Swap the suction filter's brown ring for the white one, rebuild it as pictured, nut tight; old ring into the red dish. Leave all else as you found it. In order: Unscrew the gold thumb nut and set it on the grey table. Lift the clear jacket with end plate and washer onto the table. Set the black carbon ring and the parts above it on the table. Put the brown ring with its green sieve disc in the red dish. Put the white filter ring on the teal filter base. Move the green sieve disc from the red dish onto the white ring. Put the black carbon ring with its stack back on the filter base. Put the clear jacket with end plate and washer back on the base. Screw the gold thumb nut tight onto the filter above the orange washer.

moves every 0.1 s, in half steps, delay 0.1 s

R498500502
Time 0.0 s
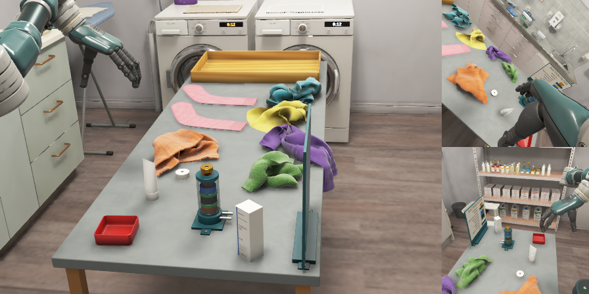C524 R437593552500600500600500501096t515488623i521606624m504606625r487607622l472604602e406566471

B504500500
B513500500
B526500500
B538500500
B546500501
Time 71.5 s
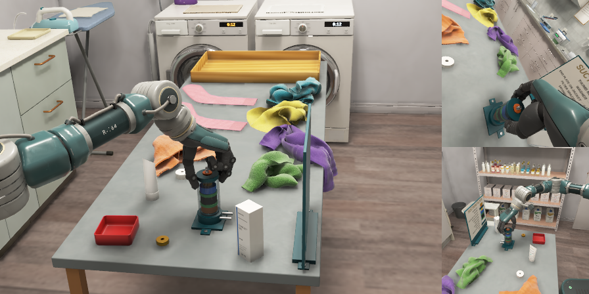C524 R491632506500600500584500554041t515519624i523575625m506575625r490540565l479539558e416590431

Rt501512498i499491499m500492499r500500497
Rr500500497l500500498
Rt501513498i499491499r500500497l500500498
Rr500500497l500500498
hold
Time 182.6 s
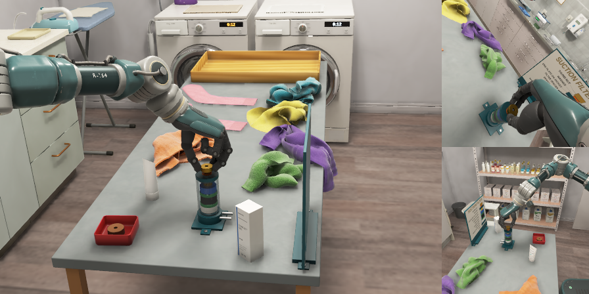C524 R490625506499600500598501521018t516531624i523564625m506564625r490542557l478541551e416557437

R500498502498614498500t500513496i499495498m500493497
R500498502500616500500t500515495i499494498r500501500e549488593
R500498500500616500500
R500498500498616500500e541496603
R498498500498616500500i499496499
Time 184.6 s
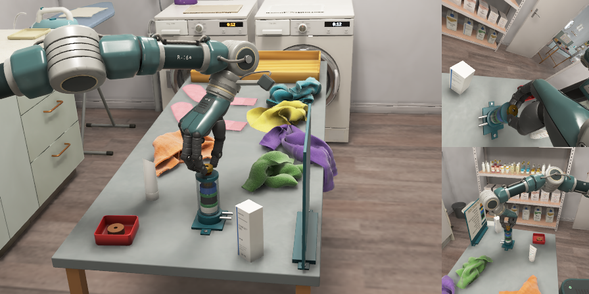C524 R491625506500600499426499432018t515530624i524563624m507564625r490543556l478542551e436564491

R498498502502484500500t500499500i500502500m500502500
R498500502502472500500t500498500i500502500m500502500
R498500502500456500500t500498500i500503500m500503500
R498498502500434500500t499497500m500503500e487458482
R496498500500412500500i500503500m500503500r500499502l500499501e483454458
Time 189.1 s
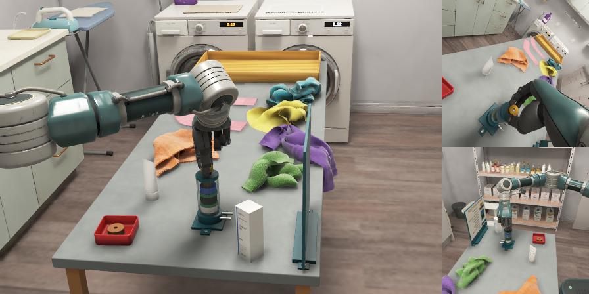C524 R490625506500600499500501600017t516531624i524562625m506564626r490540562l479540556e424575441

R502498500502596498500r500500497l500500498
R500498500502584498500e472438487
R500498500500578498500r500501497l500501498
R500496500498576498500
R500498500498574498500e499456520
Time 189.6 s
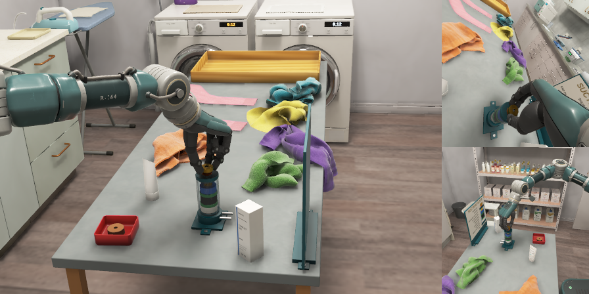C524 R490625506499600500573500568017t516531624i524561625m507564626r490540558l479541553e414561433

R500498500498574498500r499501499l500501498e510488516
R500498500500584500500t500513496i499494498m499491496e524522517
R500498500500598500500t499511497r500501499e535524533
R500498498500608500500t500514496i498493498m499490496r500502499
R500496500498614500500t499515495
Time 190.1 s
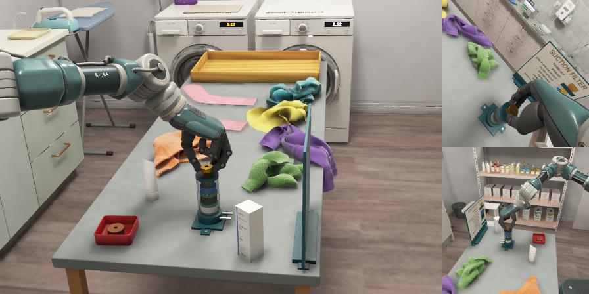C524 R491625507500600500600500503017t516530624i524561625m507563625r490542556l478542551e418559439

R500496500498616500500e549486593
R498498500498616500500t499516495
R498498500498616500500e541496603
R496498500498616500500t500515496i499495498m499492497
R496496500498616500500t500516495i499494498e531520593
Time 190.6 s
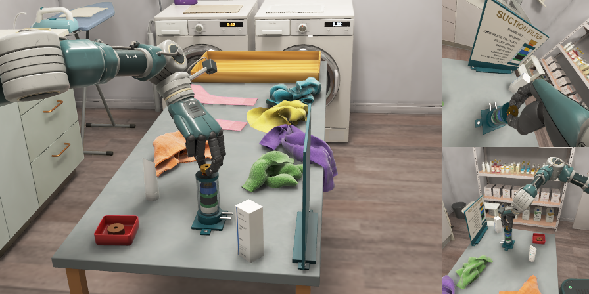C524 R491625506500600501555500416017t515530624i523560625m506563625r490543556l478542550e430557461

R496498500498614500500m500491496
R496498502498614500500
R496498502500614500500e518536579
R496498502500600500500e508514578
R496496502500576500500e502502566
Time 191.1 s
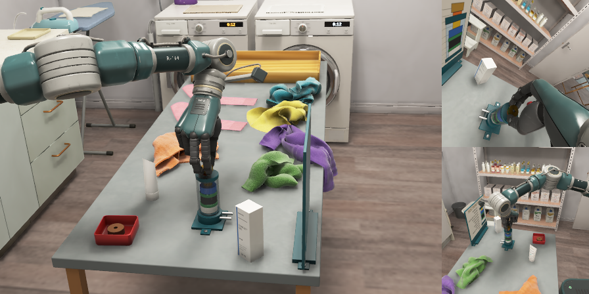C524 R491625506500600500457500410017t515530624i523561625m507563625r490543556l478542550e436564482

R496496504500546500500e501502548
R498496504500520498500
hold
hold
R496498502500500500500
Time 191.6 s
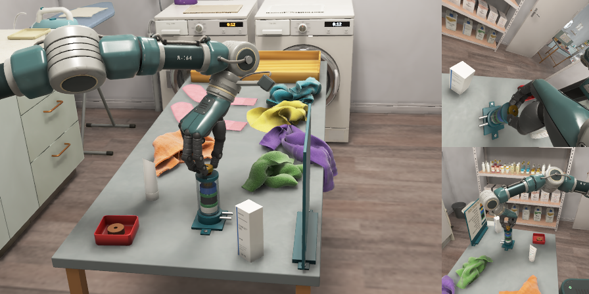C524 R491625506500600499426500433017t515530624i523561625m507563626r490543556l478542550e436564491

hold
hold
hold
R498498504500492500500t499513497i499494498m499492497
R498498504502488500500t500505499i500498499m500497499
R498498504502482500500t500499500i500501500m500501500
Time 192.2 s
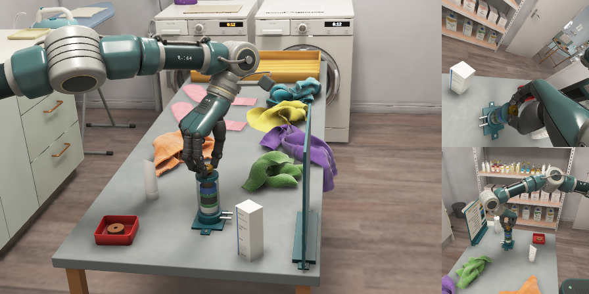C524 R491625506500600499427499432017t515530624i524562625m507564626r490543556l478542550e436564491

R496498502502478500500
R498498502500462500500t499498500i499501500m500501500
R498498502500446498500t499498500i499501500m500502500
R498498502500422498500t499496500i500504500m500505500
R498500500500402500500t500495500i500506499m500505499r500499502l500499501
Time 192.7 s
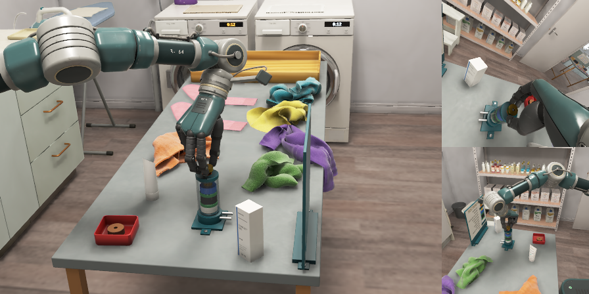C524 R491625507500600500452500412024t515527624i523566626m507567626r490543556l478542550e435559488

R498500500500392502500t500497500i500506499r500498506l501498505e484472428
R498498500500392500500i500503500m500501500r500498504l501497505
R498498500500392500500r500498506l500499506
R498496502500392500500i500499500r500499505
R496498504500392500500e466484415
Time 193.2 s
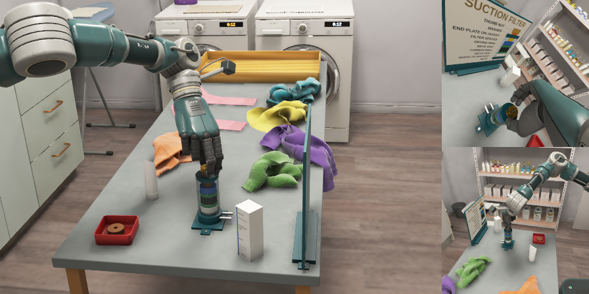C524 R491625506500600499544500410032t515524624i523571625m507571626r490540563l478539557e430550471

R498498502500392500500r500500502l501500502
R498500500500392500500e461506407
R498500500502394500500r500500501
R496500500502396500500e460524417
R498500500500400500500
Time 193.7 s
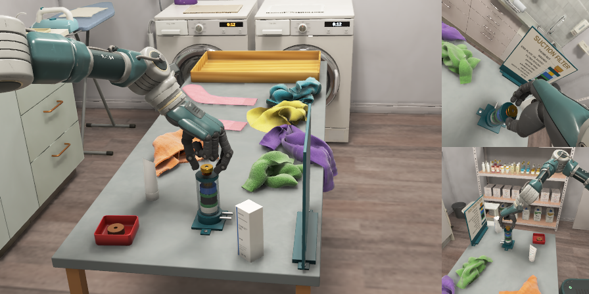C524 R491625506500600500599500485032t515524624i523571625m507571626r490540566l479539559e420549448

R500500500500410500500
R500500500502420500500
R500500500502424500500
R500500500500424500500e503576470
R500500500500422500500e513600478
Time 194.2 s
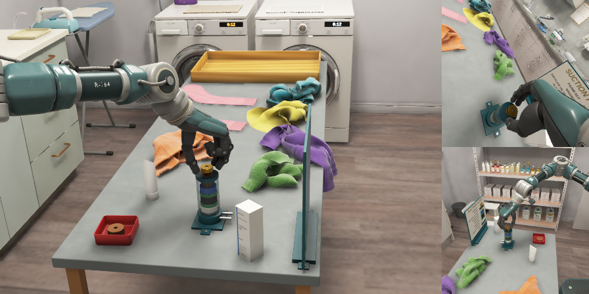C524 R491625506500600500582500557032t515524624i523570625m507571626r490540566l479539560e414558434

R498502498500420500500e518604493
R498500498500410500500e530598517
R496498502498400500500
R496498504500394500500
R498496504500396500500
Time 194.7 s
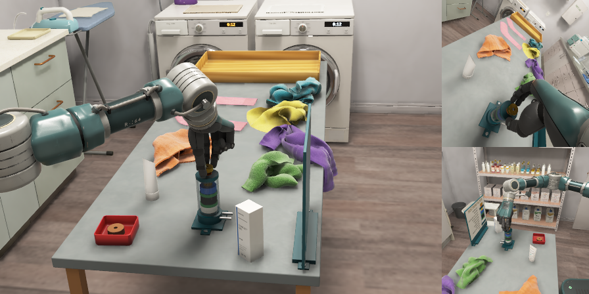C524 R491625506500600499517501599032t515524624i523570625m507571626r490540566l479539560e420581435

R498498502500414500500
R498498502500438500500
R498498500500466500500
hold
hold
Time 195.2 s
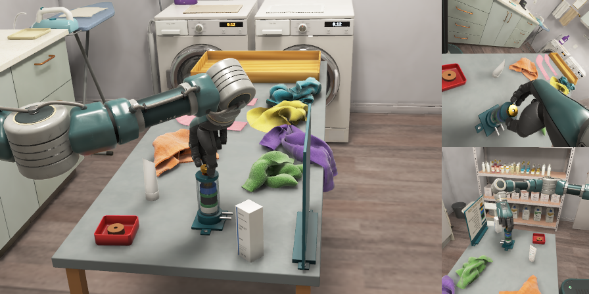C524 R491625506500600501461499592032t515524624i523570625m507571626r490540566l479539560e430584451

hold
hold
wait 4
R500500502498502498500t500504500i500496500m499494500
R502500504498504498500
R502500502500510500500t500504500i500496500m500494499
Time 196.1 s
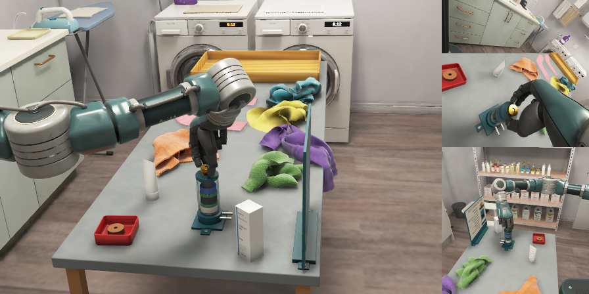C524 R491625506500600500462500592030t515524624i523570625m507569626r490540566l479539560e430584451

R500500502500514500500t500504500i500496500m500494499
R498500500500524500500t500504500i500496500m500495500
R498498500500536500500t500504500i500501500m500501500e483498464
R498500498500558500500t501506498i500497499m500497498
R498500500500576498500t503520493i499489497m499490495r500500497l500500498
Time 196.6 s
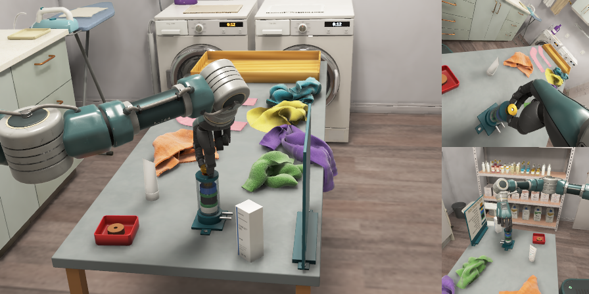C524 R491625506500600500479500598020t515530624i524565626m506563626r490540566l479539560e428584447

R498500500500586498500t504531486i497482494m499482492e454486435
R498498500500588498500t505534484i497480493m499482492r500500497l501500497
R498498500500590500500t505534484i497480492r500500497
R498498502500590498500r500500497l501500498
R496498504500586498500i496478492m500490495r500500497l500500498e480460483
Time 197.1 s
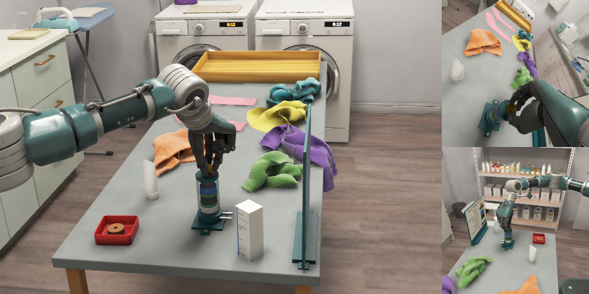C524 R492625505500600499550501587012t514534623i525565625m505556623r490540562l479540556e418580432

R496498504500584498500t506533484r500500497l500500498
R498498504500586500500
R498498504500588500500r500501497l500501498
R500496504500578498500
R500496504498564498500
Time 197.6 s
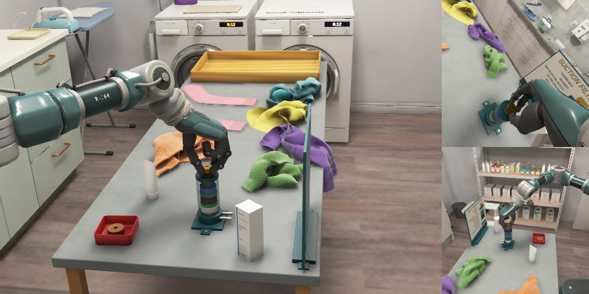C524 R491625505500600500596500529011t512534623i525563625m505556623r490540558l479540553e416572432

R500498502498556500500t511534483r499501499l500501499e523484533
R500498502498556500500
R500496502498556500500
R500498504498556500500t513534483i495480491r500502499l500501499
R502498504498554500500
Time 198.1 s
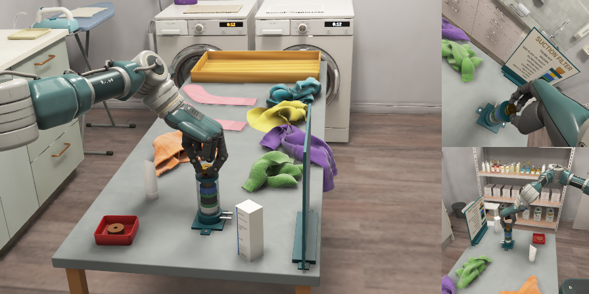C524 R490625505500600500597500477010t510534623i526563625m505556623r490541557l478541552e422568440

R502496504498554500500e525490545
R502498502500556500500
R500498502500554500500t515534482i495479491
R500496502498542500500
R502498502498530500500
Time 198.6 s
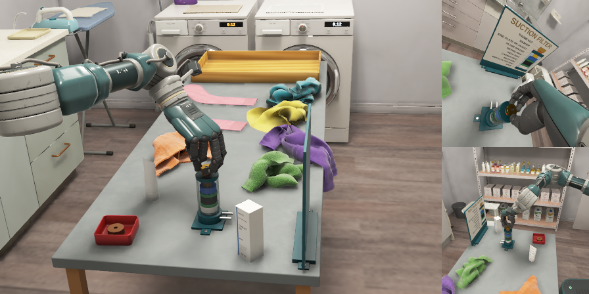C524 R490625506501600500576500435011t509533623i524563625m505556623r490543556l478542551e428567450

R502498502498522500500t516535482i498479491
R502496504500520500500m501492496
R504496506500518500500m501495497
R506498506500520500500i496478491m501497499
R506496506500532500500e513498532
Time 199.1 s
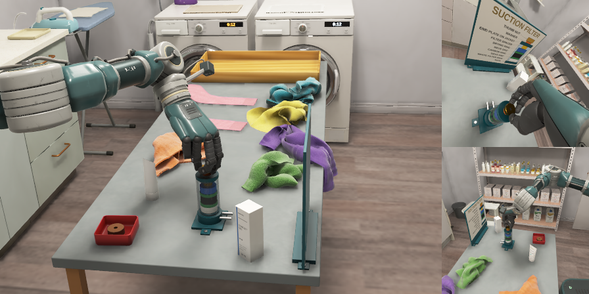C524 R489625505500600500561499421009t512534623i525562625m506552621r490543556l478542551e430568455

R506496508500544500500e515490544
R506498508500552500500t516534482i495478490e514478554
R508496508500554500500t509532485i496484494m499492495e510472556
R508496508500554500500e508470558
R506496508500554498500t512531486i498480493m499488494e506474556
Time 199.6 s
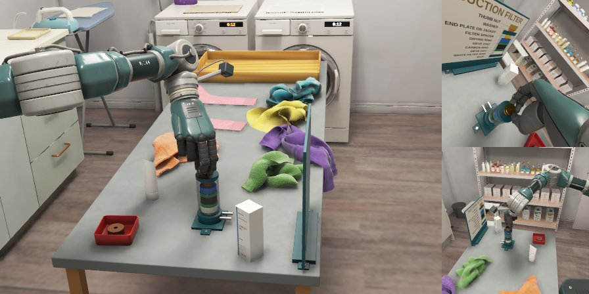C524 R489626505500600499528499404004t506538621i523562625m506553622r490543556l478542551e433565465

R506496508500556498500e506482556
R506496508500556500500e509500552
R504498508502554500500t516524488i495481492m500484492e511516540
R502502508502552500500t515521490i495481493m499482491e511524534
R502502510500554500500e509526538
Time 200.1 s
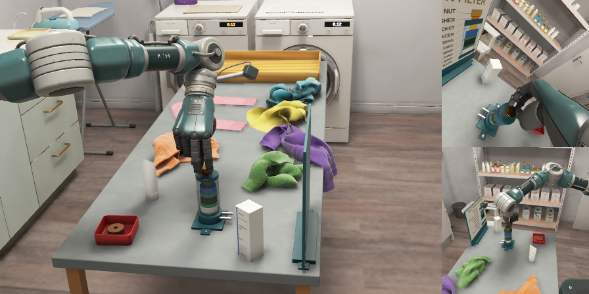C524 R490625506500600499480499402000t503550617i526558625m504556624r490543556l478542551e435562477

R502502510500554500500e507518542
R504502512502554500500m497482490e505508548
R506502512502552500500e501500552
R506502514502552500500t514518491i494484493m496479490e498500556
R504500516502550498500m499477489e498500556
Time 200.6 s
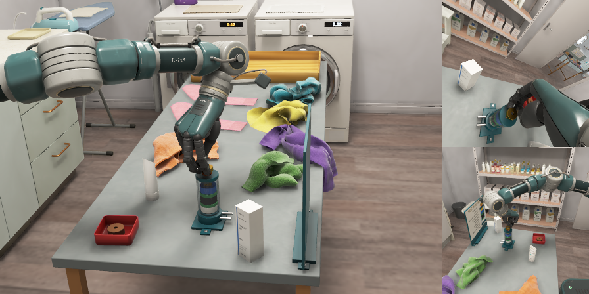C524 R490625505500600499436499423000t504555616i526553624m506558625r490543556l478542551e436565486

R504500514502534498500m499475487e499502540
Rm498473485
R502500512
hold
hold
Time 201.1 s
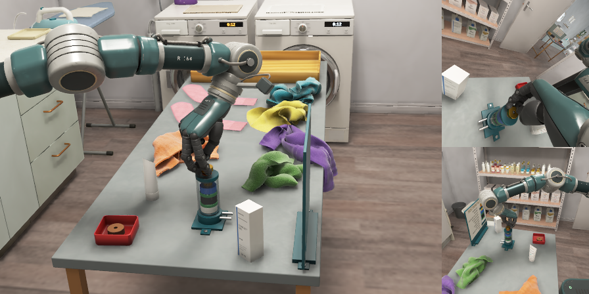C524 R491625505500600499419499441000t508560614i528551624m506561628r490543556l478542551e436564494

R502498512502496500500t509503499i493492496m499479489r500499502l501499501
R502498510502490500500t506482507i496506500m500495494r500496504l501498504
R500498512502484500500t504465509i499516501m498507496r500498508l501498505
R500498512502480500500t503461510i499517501m495508497r500499505e498498492
R500500510502466500500t504456510i499516500r500500503e498490488
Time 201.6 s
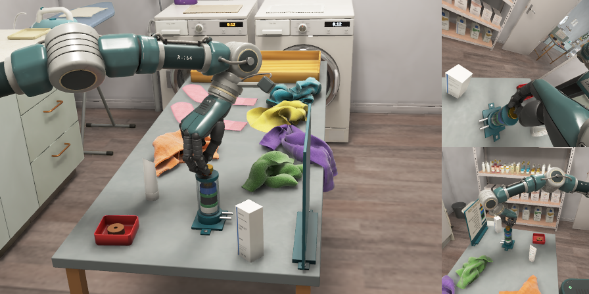C524 R491625505500600498423499437000t513558614i525558624m508564626r490540561l479540555e436563494

R500508504502448502500t504461506i499506500r500500502l500500502e495480478
R502508506504422500500t505459506r500500502e489462464
R504510508504400500500t506457506i500498501r500500502l500500502e488460446
R506510512502388500500t507457505r500500502e484466434
R504512516502384502500t507457504i500499500r500500501e484480422
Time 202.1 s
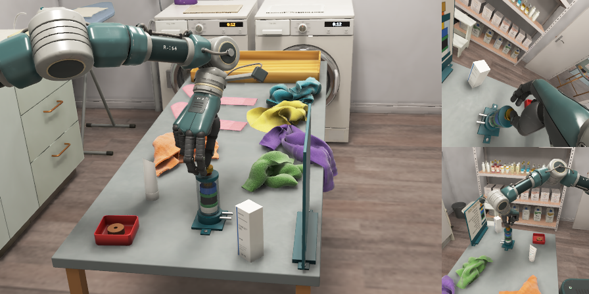C524 R490624504501600499465499406018t514537619i524571625m506570625r490540565l479540558e433555484

R503512520502382502500t508458503l500499501e480482419
R499512522502382502500t508458503
R495514524500382502500t508458502
R491514524500382504500t508457501e466496413
R487516524500382504500t507455501e463504409
